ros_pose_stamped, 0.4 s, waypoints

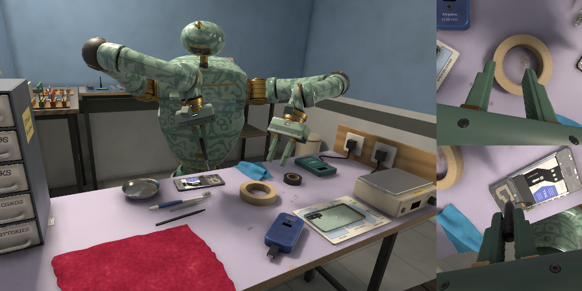R 508 -6 136, 0 25 -97, 2 -97 -25, 11. L 587 208 125, 35 -39 -85, -75 -66 -1, 32. Base. Camera 1282 -34 419, -94 9 -34, 8 100 5
right_pose: {position: {x: 0.5076, y: -0.0058, z: 0.1361}, orientation: {x: -0.992, y: -0.012, z: -0.002, w: 0.128}}
right_gripper: {position: 0.0111}
left_pose: {position: {x: 0.5866, y: 0.2083, z: 0.1248}, orientation: {x: 0.876, y: -0.399, z: 0.249, w: 0.107}}
left_gripper: {position: 0.0324}
base: {forward: 0.0000, left: 0.0000, turn_left: 0.000}

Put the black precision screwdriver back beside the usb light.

right_pose: {position: {x: 0.4972, y: 0.0103, z: 0.1376}, orientation: {x: -0.979, y: 0.087, z: -0.020, w: 0.184}}
right_gripper: {position: 0.0000}
left_pose: {position: {x: 0.5441, y: 0.1364, z: 0.1326}, orientation: {x: 0.659, y: -0.604, z: 0.335, w: 0.299}}
base: {forward: 0.0000, left: -0.0001, turn_left: 0.000}
